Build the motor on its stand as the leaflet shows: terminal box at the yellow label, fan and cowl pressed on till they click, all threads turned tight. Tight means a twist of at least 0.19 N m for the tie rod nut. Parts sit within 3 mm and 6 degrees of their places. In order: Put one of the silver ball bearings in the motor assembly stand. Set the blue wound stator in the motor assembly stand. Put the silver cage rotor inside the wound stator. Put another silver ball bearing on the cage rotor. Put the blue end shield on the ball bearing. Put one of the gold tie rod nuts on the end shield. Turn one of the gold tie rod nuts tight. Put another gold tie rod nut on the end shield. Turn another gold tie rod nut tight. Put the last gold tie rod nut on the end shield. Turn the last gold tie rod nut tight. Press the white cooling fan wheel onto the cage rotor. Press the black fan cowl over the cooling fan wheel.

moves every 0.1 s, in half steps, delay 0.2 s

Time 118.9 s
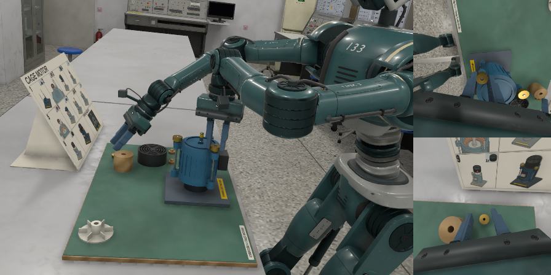C521 R444623539443579480465499594041e531548591 L519596489501600499403501525024e543546418

L500500500500558500500
L500500500500588500500
L500500500500602500500
L502500500500610500500
L502500500500612500500
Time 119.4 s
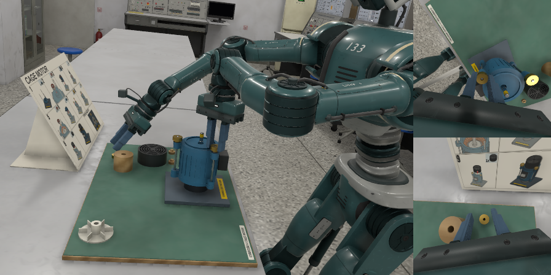C521 R444623539443579480465499594041e531548591 L519596489501600499433501574024e543545418

L502500500500612500500
L502500500500610500500
L502500500500612500500
L502500500500612498500
L502500500500612498500
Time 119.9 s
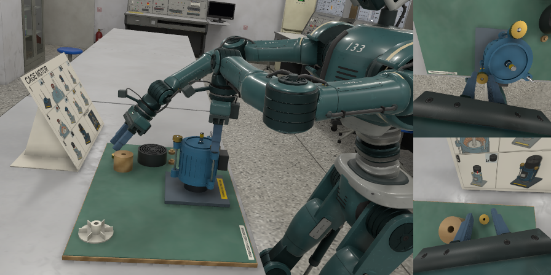C521 R444623539443579480465499594041e530548591 L519596489501600499520501598024e543544417

L502500500500612500500
L502500500500612500500
L500500500500612500500
L500500500500612500500
L500500500500612500500
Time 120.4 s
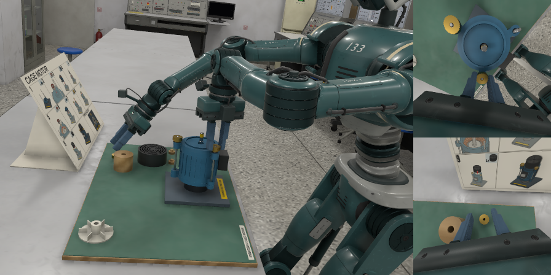C521 R444623539443579480465499594041e531548591 L519596489501600499595500532024e543543417

L500500500500612500500
L500500500500612500500
L500500500500612500500
L500500500500612500500
L500500500500610500500
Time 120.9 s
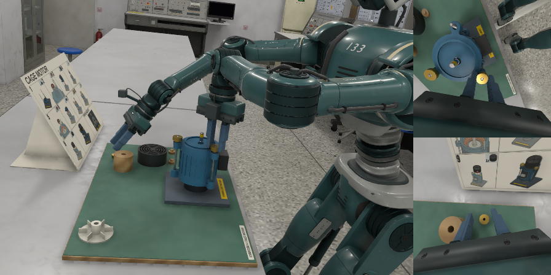C521 R444623539443579480465499594041e531548591 L519596489501600500567499426024e543541417

L500500500500612500500
L500500500500612500500
L500500500500612500500
L500500500500606500500
L500500500500600500500
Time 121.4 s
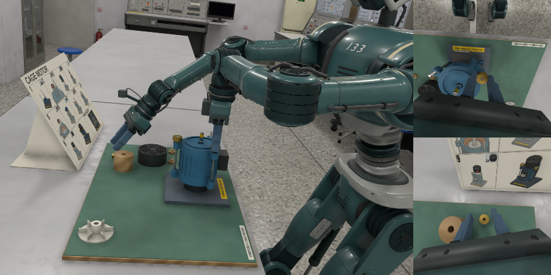C521 R444623539443579480465499594041e530548591 L519596489501600500480500402024e543541417

L500500500500574500500
L500500500500536500500
hold
hold
L500500500500500500510
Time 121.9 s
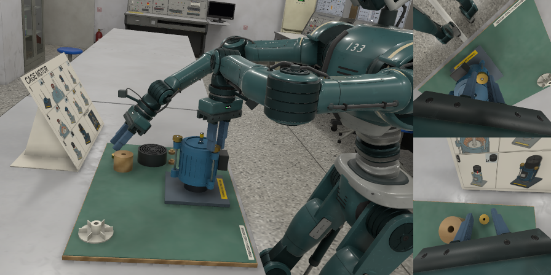C521 R444623539443579480465499594041e530548591 L519596489501600500426501433024e542540417

hold
hold
hold
L500500500500492500500
L500500500500460500500
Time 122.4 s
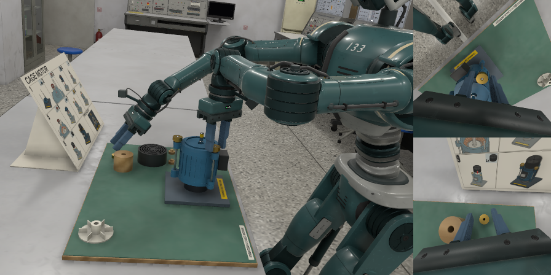C521 R444623539443579480465499594041e530548591 L519596489501600500426501433034e542540417

L500500500500426500500
L500500500500404500500
L500500500500394500500
L500500500500390500500e500494498
L500500500500388500500
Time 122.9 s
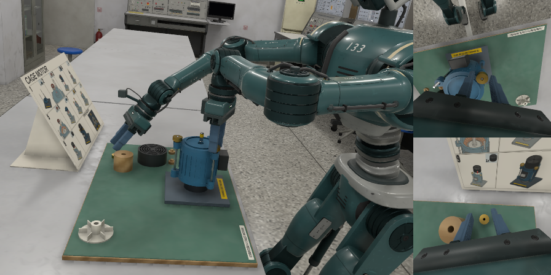C521 R444623539443579480465499594041e530548591 L519597489501600500484500401034e543541417

L500498500500388500500
L500500500500388500500
L500500500500388500500
L500500500500388500500
L500500500500390500500
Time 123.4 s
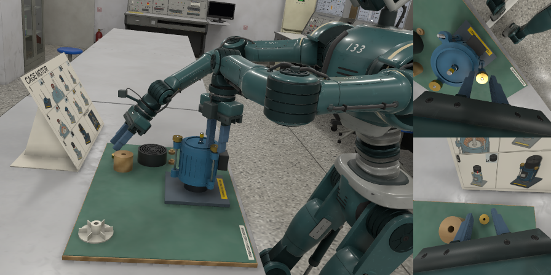C521 R444623539443579480465499594041e531548591 L519596489501600499571499430034e542541417

L500500500500390500500
L500500500500388500500
L500500500500388500500
L500500500500388500500
L500500500500388500500
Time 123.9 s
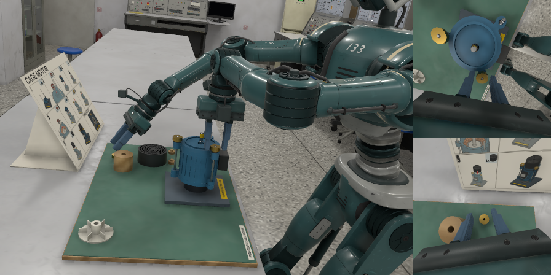C521 R444623539443579480465499594041e531548591 L519596489501600499597499526034e543542417

L500500500500388500500
L500500500500388500500
L500500500500388500500
L500500500500390500500
L500500500500390500500
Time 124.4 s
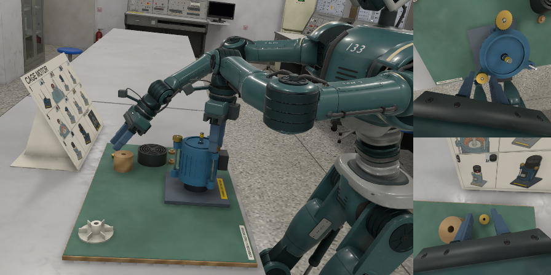C521 R444623539443579480465499594041e531548591 L519596489501600500526500597034e543544417

L500500500498388500500
L500500500498388500500
L500500500500390500500e500500502
L500500500500396500500
L500500500500410500500
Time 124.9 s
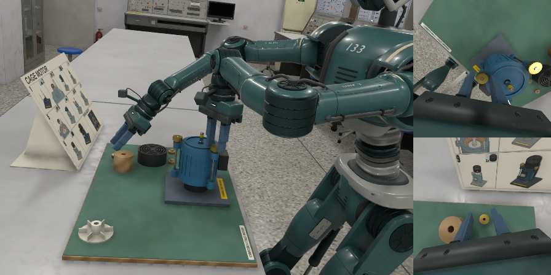C521 R444623539443579480465499594041e531548591 L519596489501600499430501571034e543546418

L500502500500446500500
hold
L500500500500498500500
hold
L500500500500500500477
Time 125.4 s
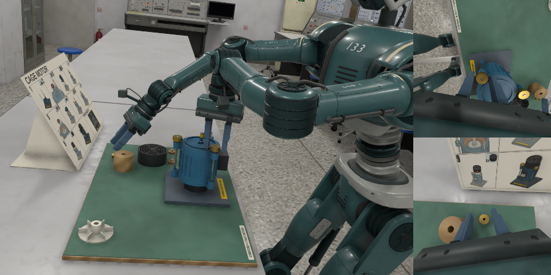C521 R444623539443579480465499594041e531548591 L519596489501600499403501525034e543546418

hold
hold
hold
L500500500500506500500
L500500500500538500500
L500500500500574500500
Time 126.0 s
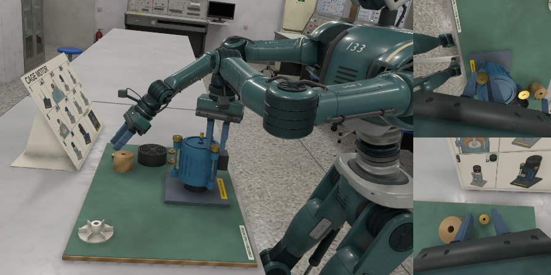C521 R444623539443579480465499594041e531548591 L519596489501600499403501526023e543546418

L500500500500598500500
L500500500500608500500
L502500500500610500500
L502500500500610500500
L502500500500612500500
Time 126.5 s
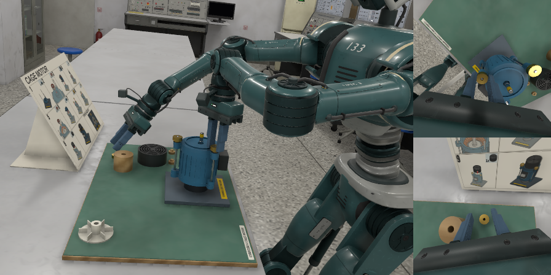C521 R444623539443579480465499594041e531548591 L519596489501600499441501581023e543545418

L502500500500614500500
L502500500500612500500
L502500500500612500500
L502500500500612500500
L502500500500612500500
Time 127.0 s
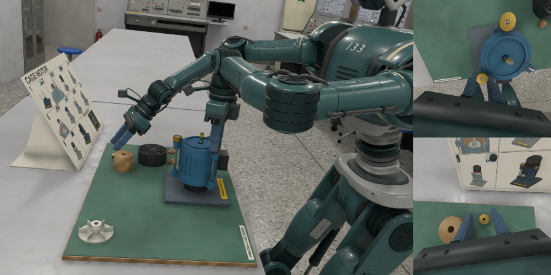C521 R444623539443579480465499594041e531548591 L519597489501600500549500587023e543543417

L502500500500612500500
L500500500500612500500
L500500500500612500500
L500500500500612500500
L500500500500612500500
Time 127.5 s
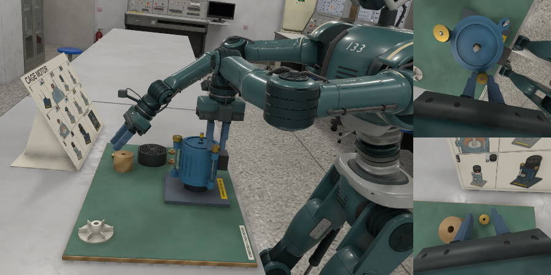C521 R444623539443579480465499594041e531548591 L519597489501600500599499511023e543542417

L500500500500612500500
L500500500500612500500
L500500500500612500500
L500500500500610500500
L500500500500610500500
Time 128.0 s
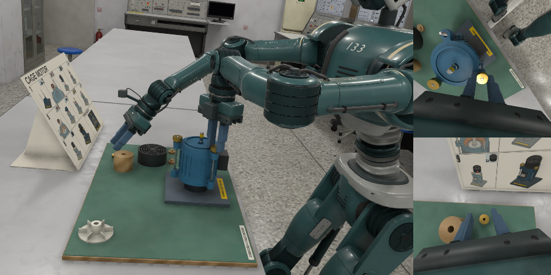C521 R444623539443579480465499594041e531548591 L519597489501600500559499419023e543541417

L500500500500612500500
L500500500500612500500
L500500500500604500500
L500500500500590500500
L500500500500554500500
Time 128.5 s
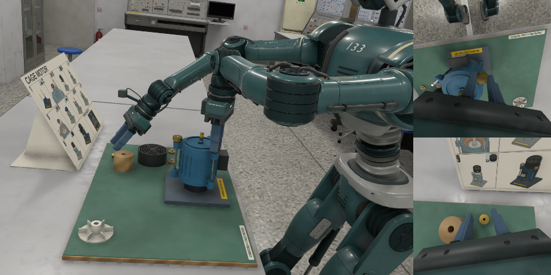C521 R444623539443579480465499594041e531548591 L519597489501600499452500412023e542540417

L500500500500520500500
hold
hold
L500500500500500500511
hold
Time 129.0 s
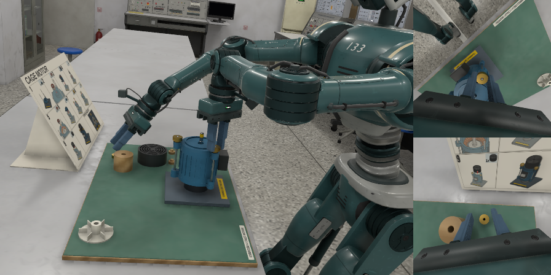C521 R444623539443579480465499594041e531548591 L519597489501600499426500433023e542540417

hold
hold
L500500500500492500500
L500500500500460500500
L500500500500426500500
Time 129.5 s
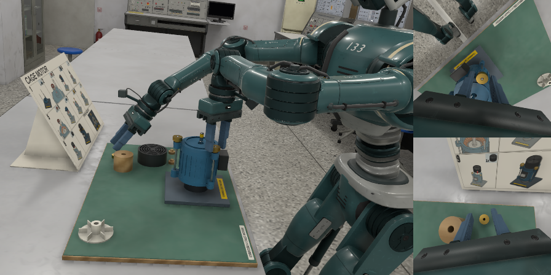C521 R444623539443579480465499594041e531548591 L519597489501600499426500433034e542540417

L500500500500404500500
L500500500500394500500
L500500500500390500500e500494498
L500500500500388500500
L500498500500388500500
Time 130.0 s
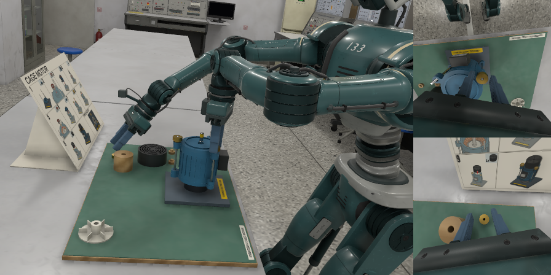C521 R444623539443579480465499594041e531548591 L519597489501600499495499400034e542540417

L500500500500388500500
L500500500500388500500
L500500500500388500500
L500500500500390500500
L500500500500390500500
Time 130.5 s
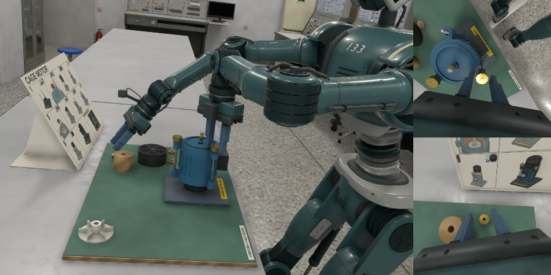C521 R444623539443579480465499594041e531548591 L519597489501600500578499437034e542541417

L500500500500388500500
L500500500500388500500
L500500500500388500500
L500500500498388500500
L500500500498388500500
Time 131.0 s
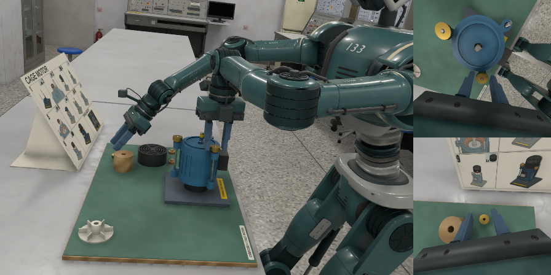C521 R444623539443579480465499594041e531548591 L519597489501600500593499536034e543542417

L500500500500390500500
L500500500500390500500
L500500500500388500500
L500500500500388500500
L500500500500388500500
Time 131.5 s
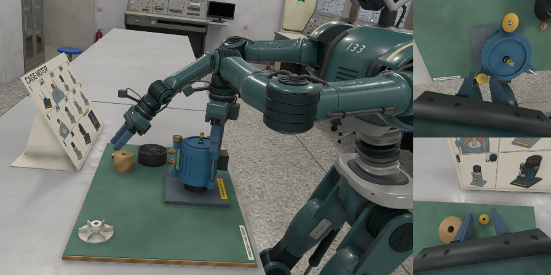C521 R444623539443579480465499594041e531548591 L519597489501600500506500600034e543545417

L500500500498388500500
L500500500498390500500
L500500500500398500500e500498500
L500500500500412500500
L500500500500446500500
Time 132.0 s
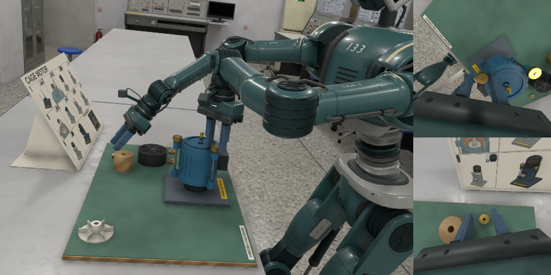C521 R444623539443579480465499594041e531548591 L519596489501600499423501563034e543546418

L500502500500480500500
hold
L500500500
L500500500500500500476
hold
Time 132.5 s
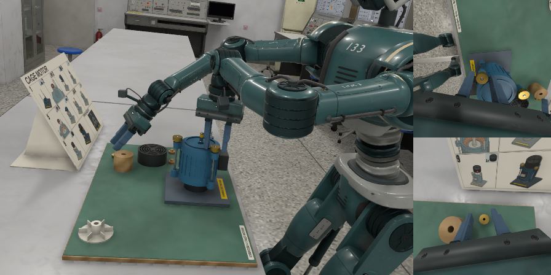C521 R444623539443579480465499594041e530548591 L519597489501600499403501525034e543546418

hold
hold
L500500500500508500500
L500500500500540500500
L500500500500574500500
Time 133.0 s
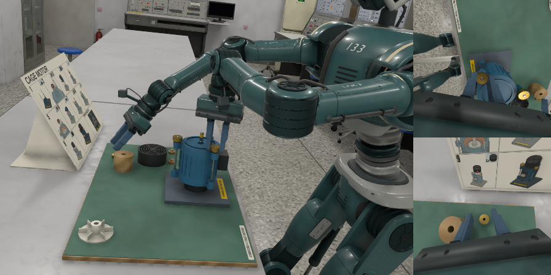C521 R444623539443579480465499594041e530548591 L519597489501600499403501525023e543546418

L500500500500596500500
L500500500500606500500
L502500500500610500500
L502500500500612500500
L502500500500612500500
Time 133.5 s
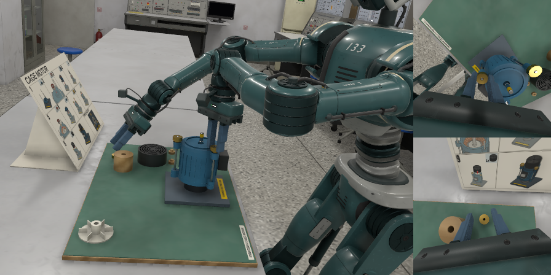C521 R444623539443579480465499594041e530548591 L519597489501600499441501580023e543545418

L502500500500612500500
L502500500500612500500
L502500500500612500500
L502500500500612500500
L502500500500612500500
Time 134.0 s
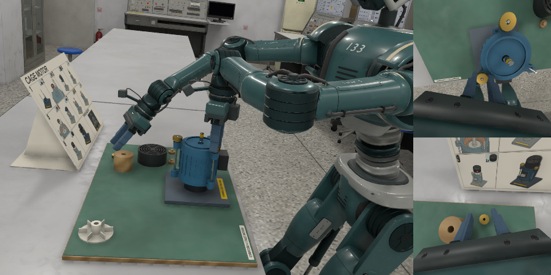C521 R444623539443579480465499594041e530548591 L519597489501600499540500592023e543544417

L502500500500612500500
L500500500500612500500
L500500500500612500500
L500500500500612500500
L500500500500610500500
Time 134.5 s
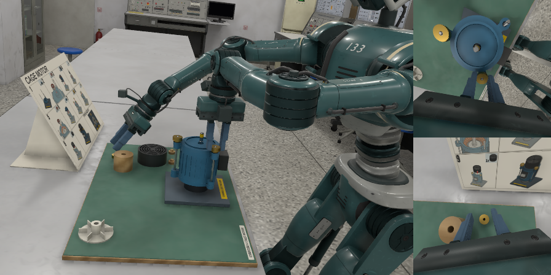C521 R444623539443579480465499594041e531548591 L519597489501600499600499501023e543542417

L500500500500612500500
L500500500500612500500
L500500500500612500500
L500500500500612500500
L500500500500610500500
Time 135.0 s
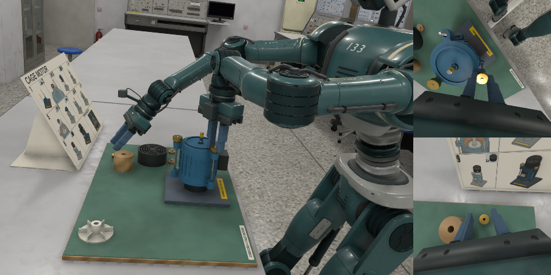C521 R444623539443579480465499594041e530548591 L519597489501600500560499420023e543541417

L500500500500610500500
L500500500500610500500
L500500500500604500500
L500500500500592500500
L500500500500554500500
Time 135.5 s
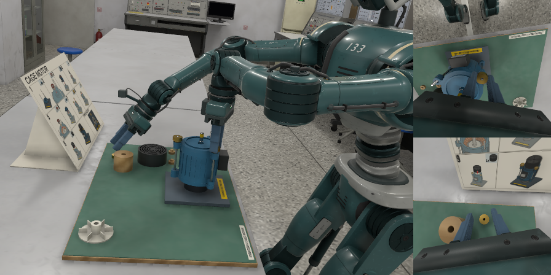C521 R444623539443579480465499594041e530548591 L519597489501600500452500412023e542540417

L500500500500518500500
hold
hold
L500500500500500500511
hold
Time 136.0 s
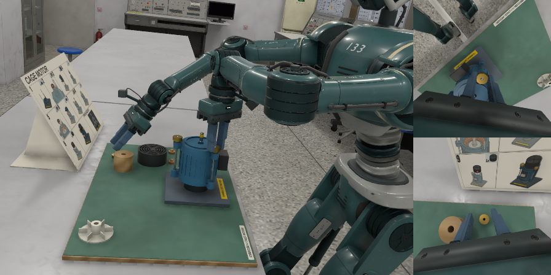C521 R444623539443579480465499594041e530548591 L519597489501600499426500433023e542540417

hold
hold
L500500500500494500500
L500500500500462500500
L500500500500426500500
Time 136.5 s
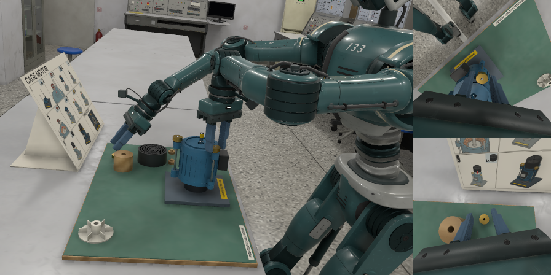C521 R444623539443579480465499594041e530548591 L519597489501600499426500432034e542540417

L500500500500402500500
L500500500500394500500
L500500500500390500500e500498500
L500500500500388500500
L500498500500388500500
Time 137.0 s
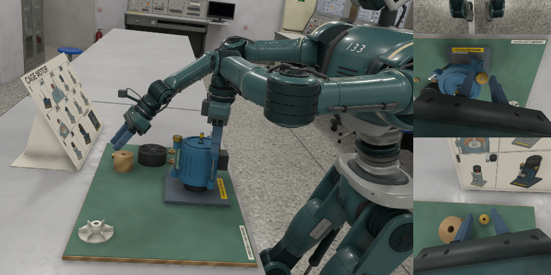C521 R444623539443579480465499594041e530548591 L519597489501600500495500400034e543541417

L500500500500388500500
L500500500500390500500
L500500500500390500500
L500500500500388500500
L500500500500388500500
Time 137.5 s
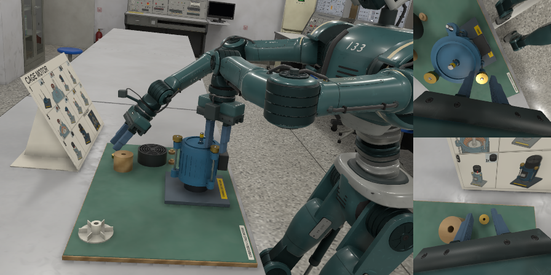C521 R444623539443579480465499594041e530548591 L519597489501600499589499454034e543542417

L500500500500388500500e500498498
L500500500500388500500
L500500500500388500500
L500500500500388500500
L500500500500390500500
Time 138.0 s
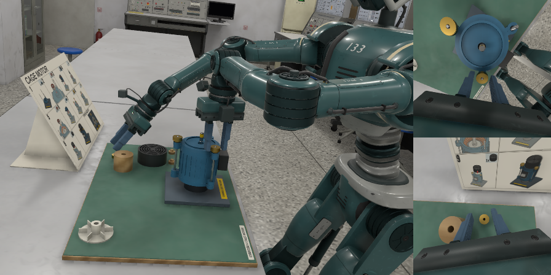C521 R444623539443579480465499594041e530548591 L519597489501600500589499546034e543542417

L500500500500390500500
L500500500498388500500
L500500500498388500500
L500500500500388500500
L500500500500388500500
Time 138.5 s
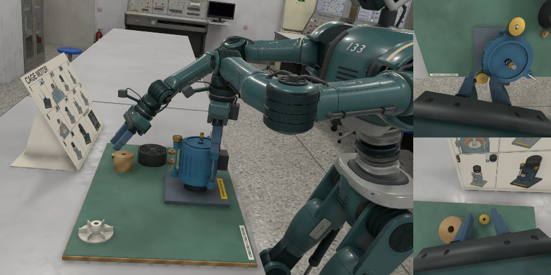C521 R444623539443579480465499594041e530548591 L519597489501600499506501600034e543544417

L500500500500390500500
L500500500500390500500
L500500500500396500500e500500500
L500500500500410500500
L500500500500446500500
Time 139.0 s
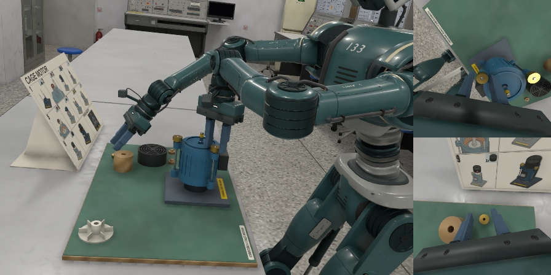C521 R444623539443579480465499594041e531548591 L519597489501600500417501556034e543546417

hold
L500500500500498500500
hold
L500500500500500500477
hold
hold
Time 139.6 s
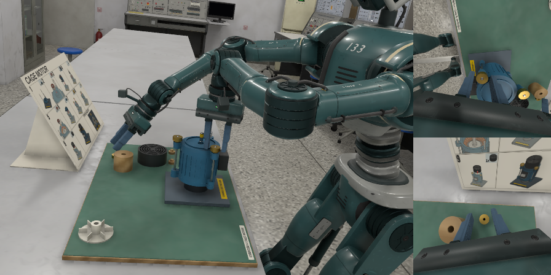C521 R444623539443579480465499594041e530548591 L519597489501600500403501525034e543546417

hold
L500500500500506500500
L500500500500532500500
L500500500500562500500
L500500500500588500500
